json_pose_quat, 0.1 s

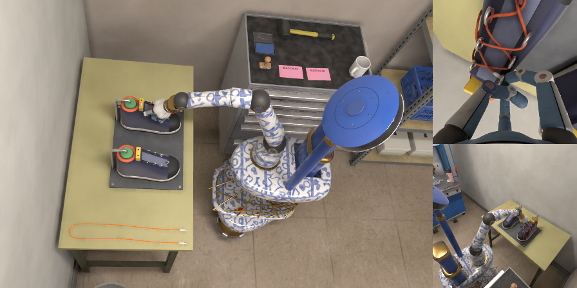R 655 -85 157, 52 -15 -84, 9 99 -12, 16, tips 0 28 102, 9 5 134, -9 5 134. Base. Camera 627 930 1962, -14 -44 -89, -99 -2 17
{"arm": {"position": [0.655, -0.085, 0.157], "rotation": [0.273, 0.028, 0.959, -0.072], "gripper": 0.016, "thumb": [0.000, 0.028, 0.102], "index": [0.009, 0.005, 0.134], "middle": [-0.009, 0.005, 0.134]}, "base": [0.000, 0.000, 0.000]}

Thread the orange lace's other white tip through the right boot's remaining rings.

{"arm": {"gripper": 0.000, "thumb": [0.000, 0.028, 0.101], "index": [-0.003, -0.001, 0.128], "middle": [0.002, -0.001, 0.128]}}
